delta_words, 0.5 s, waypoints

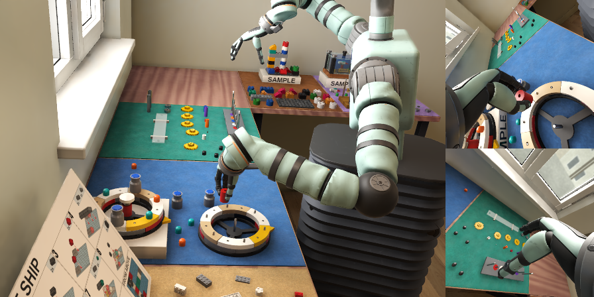R 112 372 1479, 0 100 0, -96 0 26, 81, tips 13 -10 103, 18 89 104, 3 90 105. L 54 592 979, 0 100 0, 33 0 -94, 16, tips 13 -25 104, 18 -54 105, 3 -53 105. Base. Camera 1428, 3 43 90, 100 -8 0

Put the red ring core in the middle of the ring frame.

R right 0 tipaway 0 L right 29 down 11 near 51 tipright 1 close 15t501487496i499509497m501504498 B500500500
